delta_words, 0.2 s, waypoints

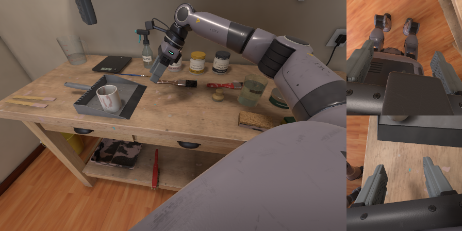R -71 263 507, -54 83 -11, -13 5 99, 58. L -137 25 165, 0 100 0, 81 0 59, 94. Camera 400, 0 68 73, 100 0 0

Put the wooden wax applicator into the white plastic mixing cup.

R right 58 up 3 away 9 tipaway 1 cw 4 tipright 8 L right 0
